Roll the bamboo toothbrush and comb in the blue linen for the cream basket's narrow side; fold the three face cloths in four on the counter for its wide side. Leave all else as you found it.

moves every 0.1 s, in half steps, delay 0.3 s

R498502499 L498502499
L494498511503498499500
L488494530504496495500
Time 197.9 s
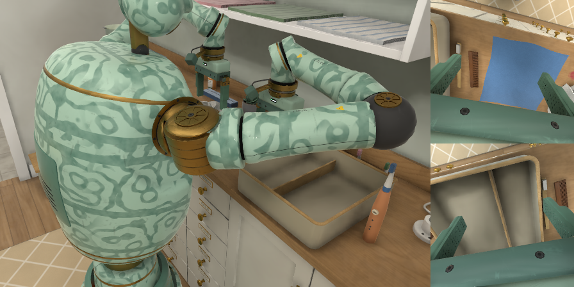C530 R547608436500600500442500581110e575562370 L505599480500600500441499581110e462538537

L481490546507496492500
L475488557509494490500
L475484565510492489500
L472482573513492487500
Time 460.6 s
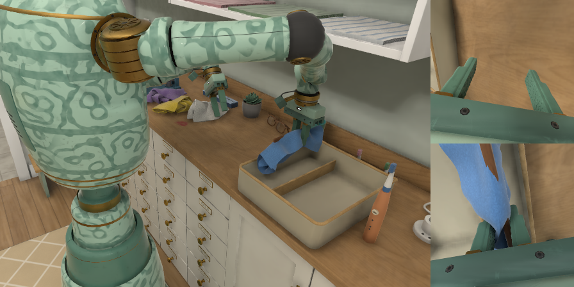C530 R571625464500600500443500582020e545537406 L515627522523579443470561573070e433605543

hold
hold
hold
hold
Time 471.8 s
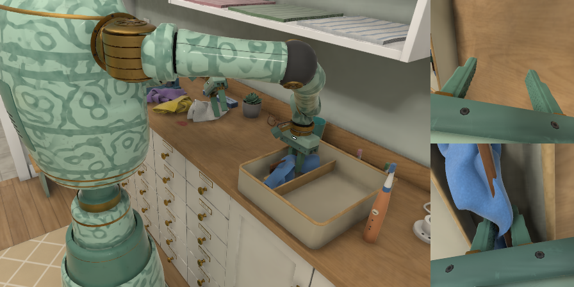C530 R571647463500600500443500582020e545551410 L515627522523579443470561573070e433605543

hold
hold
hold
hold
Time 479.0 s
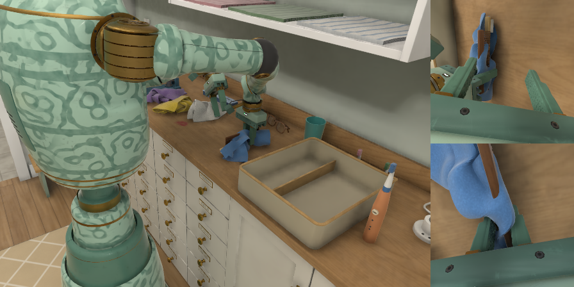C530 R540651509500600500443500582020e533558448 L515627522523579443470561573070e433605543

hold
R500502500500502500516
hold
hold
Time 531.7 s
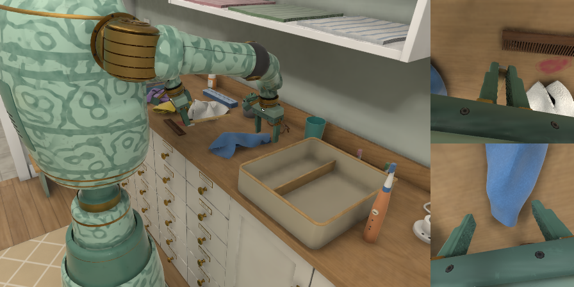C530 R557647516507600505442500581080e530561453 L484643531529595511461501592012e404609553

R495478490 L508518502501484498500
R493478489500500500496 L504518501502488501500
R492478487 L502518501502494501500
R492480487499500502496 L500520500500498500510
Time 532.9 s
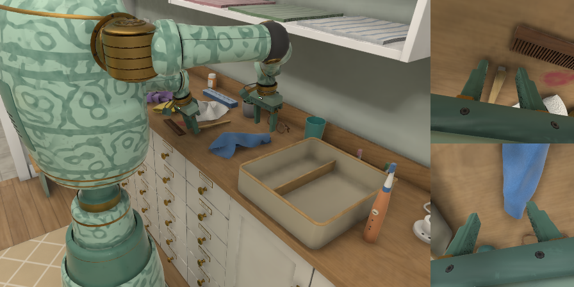C530 R552633507506600505442500581066e538546440 L489650533525595518442500581041e409612548

R493492483 L500452481
R495494484499500502497 L502448473500500500504
R496494486 L506450468
R495496488 L509460467
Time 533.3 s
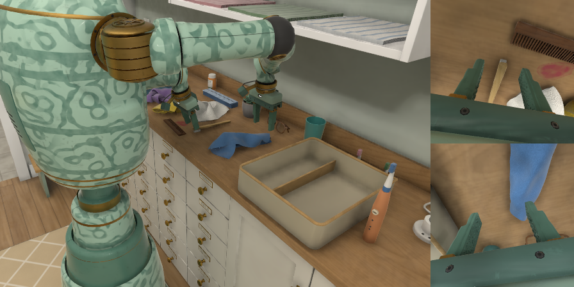C530 R551631504505600504442500581063e539544438 L488643532525595518442500581051e410612547

R496498492 L507478479
hold
hold
hold
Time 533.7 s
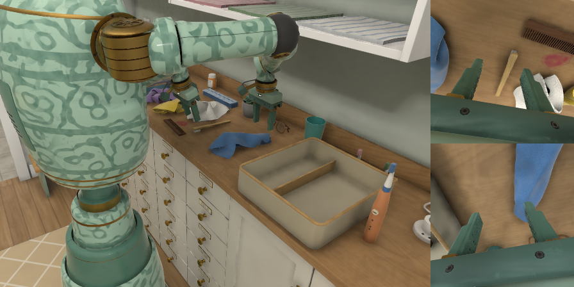C530 R550629500504600504442500581060e540542435 L489632525526595518442500581055e416612544

hold
hold
L498504499
L498506499
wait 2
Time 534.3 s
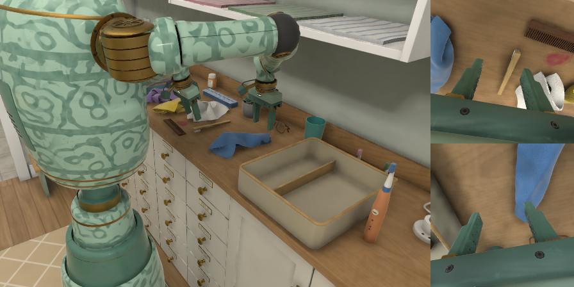C530 R550629500504600504442500581060e541542434 L490631524525595518442500581055e418612544

hold
R487504496
R475506492501500498496
R468510488
R463512486503500499500
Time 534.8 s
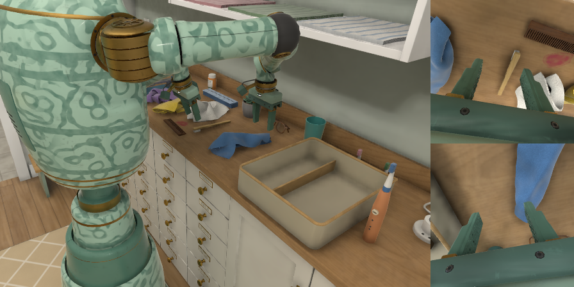C530 R549629500504600504442500581060e541542434 L490632524525595518442500581055e417612544

R456514486503500497500
R451516484501500496495
R447520483501500496500
R444522484503500497500
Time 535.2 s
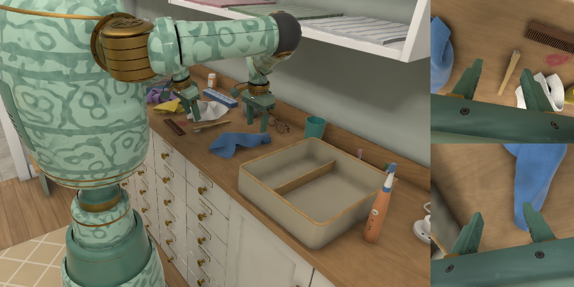C530 R542631498506600505442499581056e541541432 L490632524525595518442500581055e417612544

R446524485503500497500
R451526484503500497500
R456526486
R464524488501500498500
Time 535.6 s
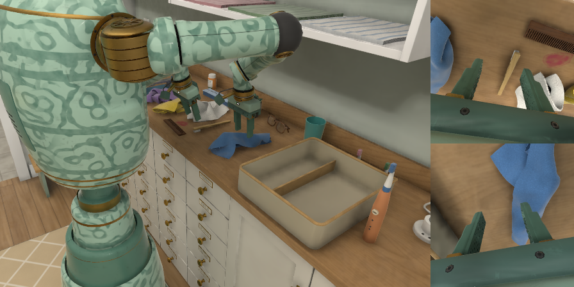C530 R530635494509599507442500581051e541542432 L489632524525595518442500581055e417612544

R470520490
R475518492501500498500
R485512495
hold
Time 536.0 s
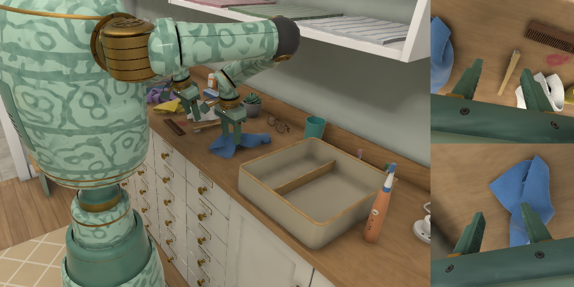C530 R521640491511599508442500581051e541544434 L490632524525595518442500581055e417612544

hold
hold
R500502500501508503500
R502502501501514503500
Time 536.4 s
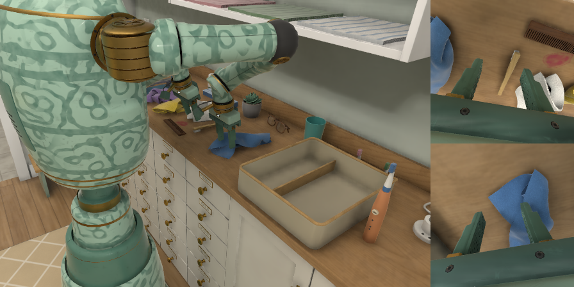C530 R519641490511599508442500581051e541545435 L490632524525595518442500581055e417612544

R502502501499516502500
R501502503499520502497
R501504503501522503500
R502504501501522504500
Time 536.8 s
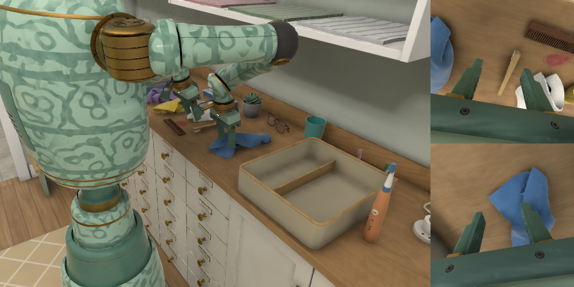C530 R519641491511599507449499586051e541546434 L490632524525595518442500581055e417612544

R502504501501526504500
R501506503501528503500
R501508503501530504500
R502508501501534504500
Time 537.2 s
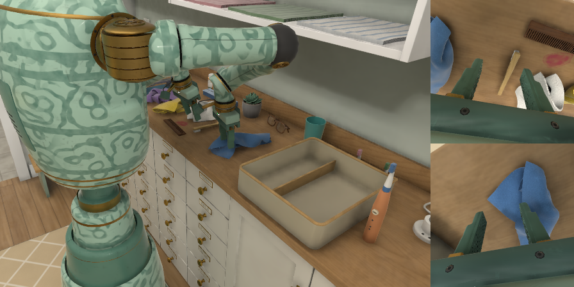C530 R519642491509599506466498594048e541548434 L490632524525595518442500581055e417612544

R502508501501536504500
R503508503501534504500
R503510503501536504500
R501512503500536506497
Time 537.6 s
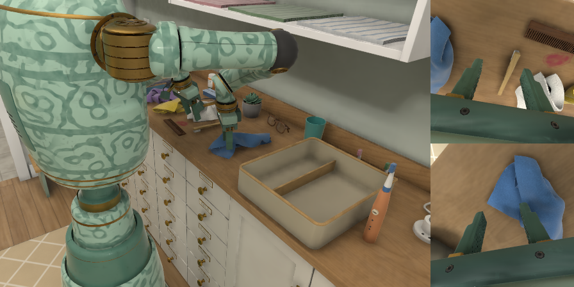C530 R520643491508600504487497599048e541550433 L490632524525595518442500581055e417612544

R501512503500536506500
R501512503501534504500
R504512501501532503500
R502512501501530503500
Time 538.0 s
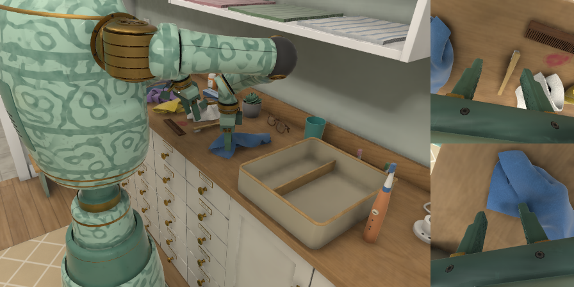C530 R520645492504600502514497599045e541554433 L490632524525595518442500581055e417612544

R501512503499526504500
R501514503499524504500
R501516503499522502500
R502516501499520502500
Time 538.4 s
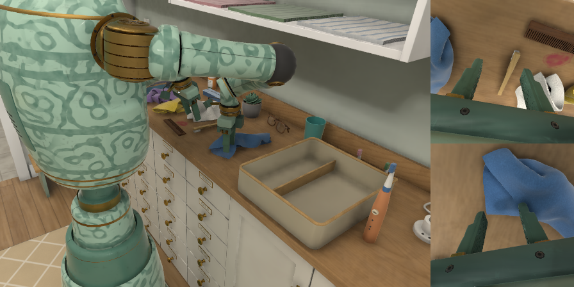C530 R521647492502600501540498592045e540558432 L490632524525595518442500581055e417612544

R500514500499516502500
R500514500499514502500
R500510500499510502500
hold
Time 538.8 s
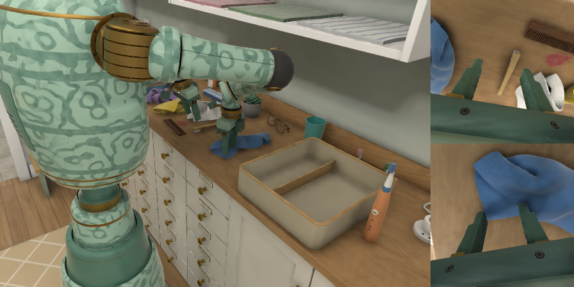C530 R522650493500600500553500585045e540561432 L490632524525595518442500581055e417612544

hold
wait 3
R500506500
R500510500
R500514500
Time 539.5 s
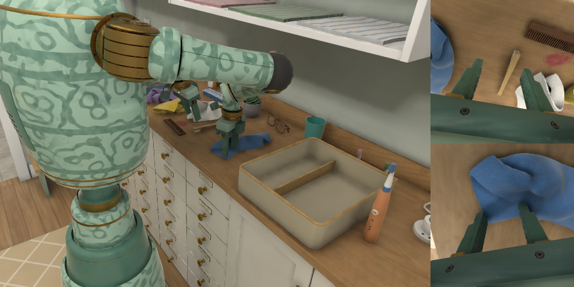C530 R522651493499600500557500582045e540562432 L490632524525595518442500581055e417612544

R500514500
hold
R500502500
hold
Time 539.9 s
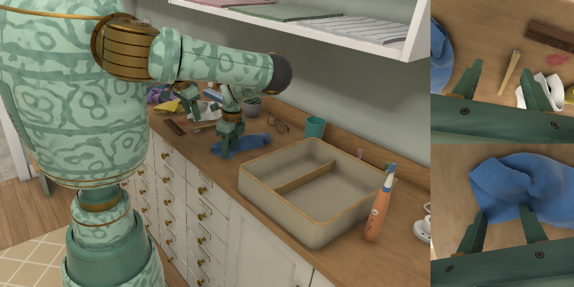C530 R522653493499600500557500582045e539563433 L490632524525595518442500581055e417612544

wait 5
R498504499501500498500
R498506499
hold
R500506500
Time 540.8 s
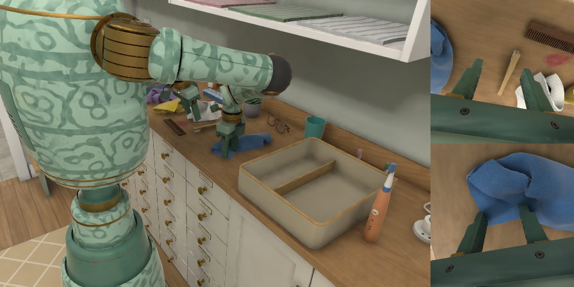C530 R522653493500600500557500582045e539563433 L489632524525595518442500581055e417612544

R500508500
hold
hold
R500508500500500500493
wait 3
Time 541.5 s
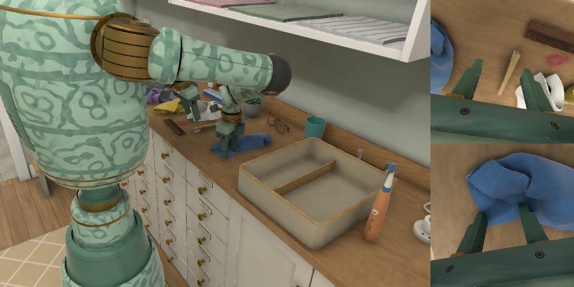C530 R522653493500600500557500582045e539563433 L489632524525595518442500581055e417612544

R499506497500500500493
hold
R500508500498500499494
hold
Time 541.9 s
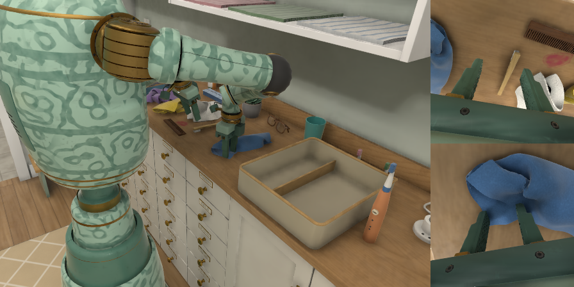C530 R522653493500600501557499582032e539563433 L489632524525595518442500581055e417612544

R501508498500500500494
hold
R501508498500500500494
hold
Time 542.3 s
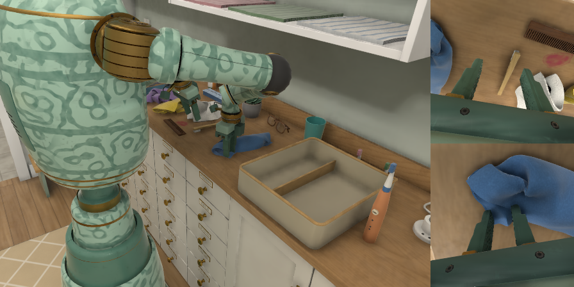C530 R522653493500600500557500582021e539563433 L489632524525595518442500581055e417612544

R499508497500500500495
hold
R501508498498500499496
hold
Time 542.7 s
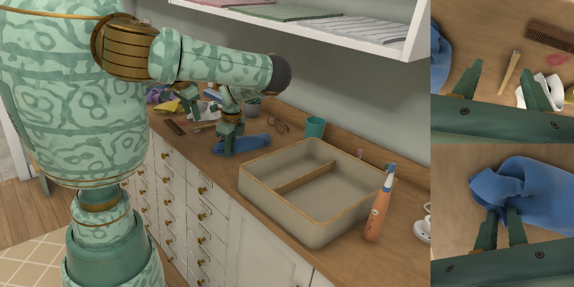C530 R522653493500600501557499582015e539563433 L489632524525595518442500581055e417612544

R501508498500500500497
hold
hold
hold
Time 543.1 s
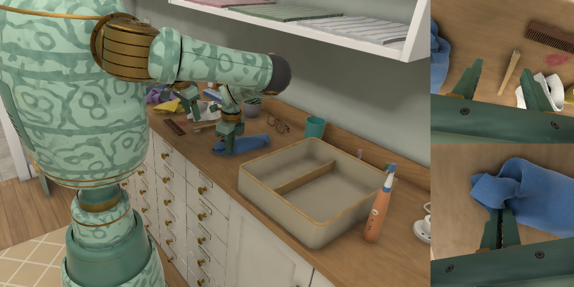C530 R522653493500600501557499582002e539563433 L489632524525595518442500581055e417612544

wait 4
R499500497 L501502503499506497500
R501494498499502502500 L501500503497512497500
R501488498499504502500 L499500504495514496500
R500484500500504500500 L499500504495516496500
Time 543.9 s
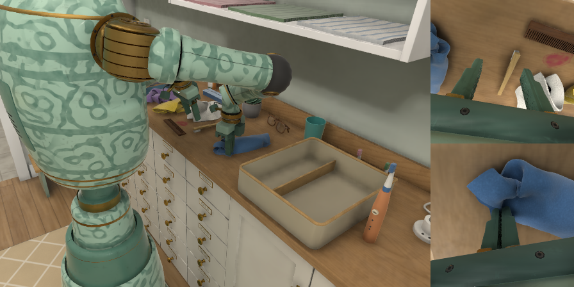C530 R522653493500600501556499583002e539563432 L489632524526595518443500582055e417612544

R500482500 L501498504496518494500
R501482498502502501500 L501498503494518494500
R501480498501504503500 L501498504494518494500
R501478498501504503500 L501498504494520494500
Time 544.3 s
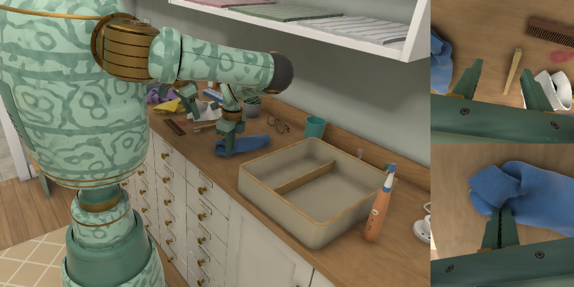C530 R522650493500600501558499581002e540561432 L490631525530595511452504588055e414611547

R498478499501504503500 L501498504494522494500
R499476497501504503500 L501496503492522493500
R501474498499504502500 L501496503492524493500
R503472499502506501500 L501496503492526491500
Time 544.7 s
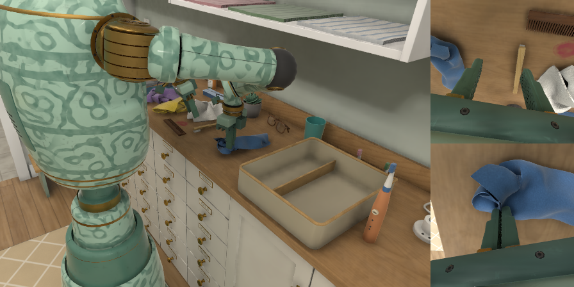C530 R522646493499600502560499580002e541559430 L490630526535594503464510593055e410610549

R501470498501506503500 L503496503492528491500
R501468498503504503500 L502496501492530491500
R501468498505504504500 L502496501490530491500
R499468497506504506500 L502494501490530491500e492496506
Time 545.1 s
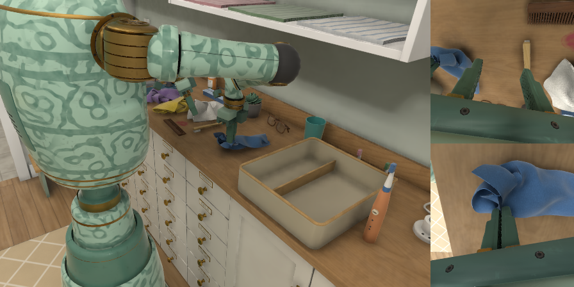C530 R522639492498600503563499577002e542554427 L490628526539591489486518597055e405609552

R501466498508506509500 L504494499491532489500
R501466498510506509500 L505496497492530487500
R501464498510506507500 L506496500493528483500
R501464496508504507500 L506496500495526477500
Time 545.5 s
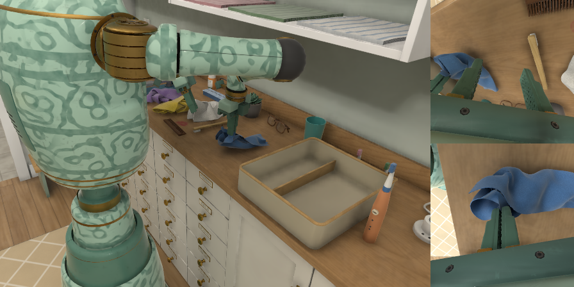C530 R522631492494600507566498575002e544551422 L491626527541587474510524597055e403609553

R501464496508504509500 L507496498498526474500
R501466498508506509500 L509494499497524476500
R501468498508506507500 L509494497497524476500
R501470496508504507500 L509496497497522476500e496510486
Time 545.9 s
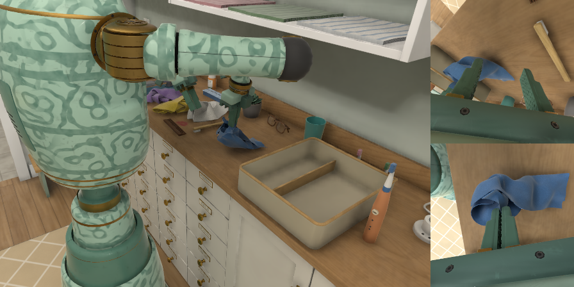C530 R523623491488598515569497573002e545549415 L492625526546580461534525591055e400610552

R501470496508504507500 L508496496497520478500e500510487
R501470496506504506500 L506496496496520480500
R501472498506504506500 L506498496498520480500
R503474497506504506500 L508498496498520480500
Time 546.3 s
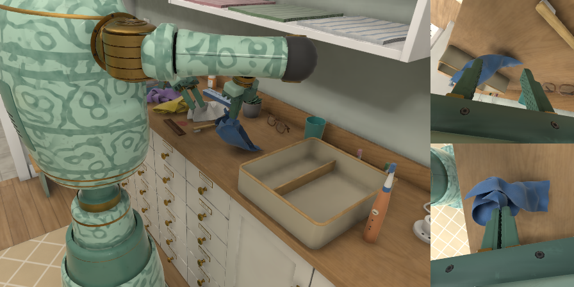C530 R523615491484596521572497570002e545548409 L494624526551570450553520582055e399612549

R501476496506504506500 L508498496497518482500
R501478496506504506500 L506498496499514485500
R501480498504504506500 L505498497498514487500
R501482498505502504500 L505498497498514487500
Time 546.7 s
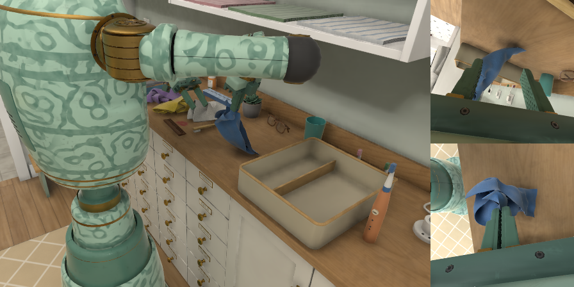C530 R524609490480594527574497567002e545547404 L496622525552561441568512573055e399613547

R501484498505502504500 L506498496498512487500
R501484498505502504500 L504498495498512487500
R501484498503504503500 L503500497499512489500
R501486498503504503500 L503500497499510491500
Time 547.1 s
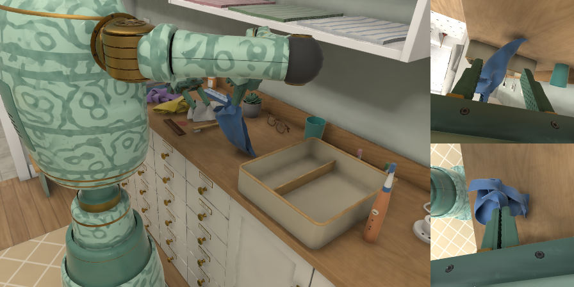C530 R524605490478593530575497566002e545546402 L497622524552556435575507566055e401613547

R501492498 L503500497500506494500
hold
hold
hold
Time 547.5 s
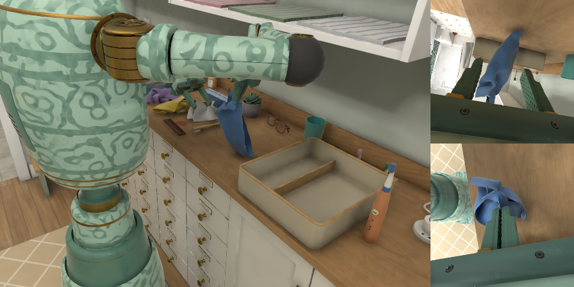C530 R524601490476591534577497564002e545546399 L498621523550550429581500558055e403614546

hold
hold
hold
hold
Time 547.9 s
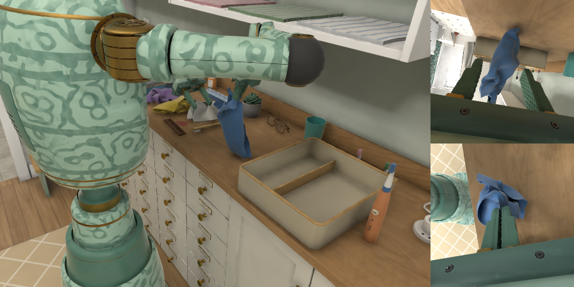C530 R524600490476591534577497564002e545545399 L498621523550550430582500558055e403614546

hold
hold
hold
hold
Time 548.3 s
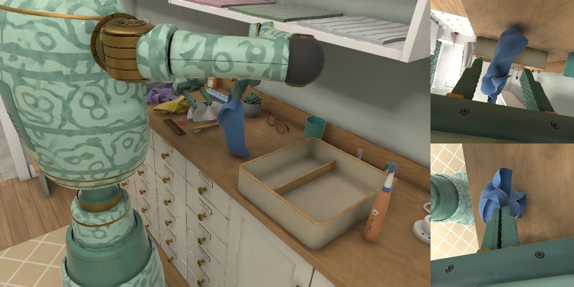C530 R524600489476591534577497564002e545545399 L498621523550550430581500558055e403614546

hold
hold
hold
hold
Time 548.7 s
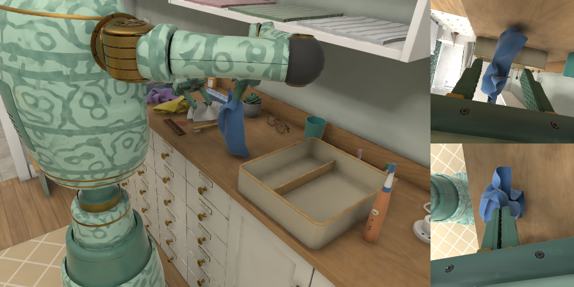C530 R524601490476591534577497564002e545545399 L498621523550550430581500558055e403614546

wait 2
L502498501502504494500
L506494500504506489500
L508494501505508485500
L508496501506508483497e513502492
L509496499506510483500e514502490
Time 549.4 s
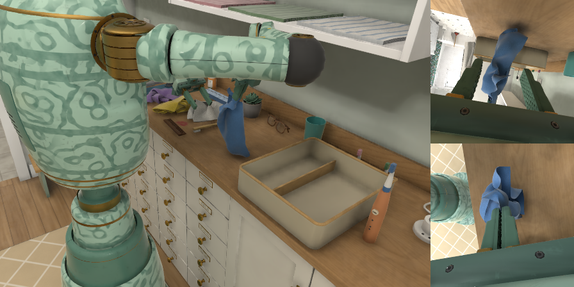C530 R524600490476591534577497564002e545545399 L498621523550550429582498557055e403614546

L509494497506510481500
L511494497509512480500
L512496495509512478500
L514496494508514475500
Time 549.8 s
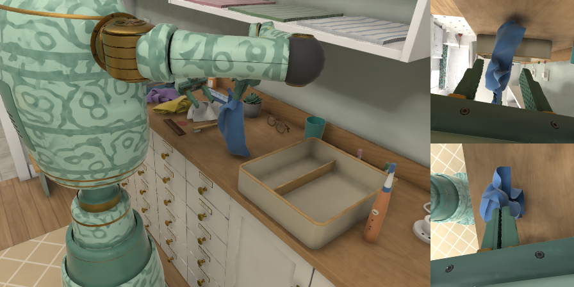C530 R524600489476591534577497564002e545545399 L501619523551546427585484550052e406614543

L514494490509514473497
L514494488509514471500
L517496487512516470500
L518498485512518470500
